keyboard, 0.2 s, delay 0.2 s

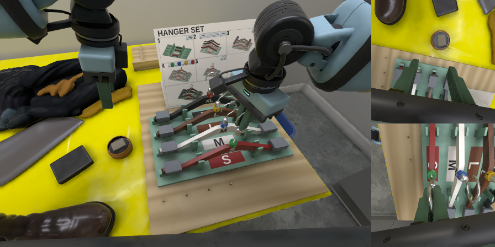R 137 318 248, 0 100 -1, -45 1 89, 4. L -172 250 277, -22 98 -5, -23 0 97, 48. Base. Head -2 52. Camera 535, 0 79 61, 100 0 0

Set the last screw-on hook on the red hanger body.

R> f8 s1 x4
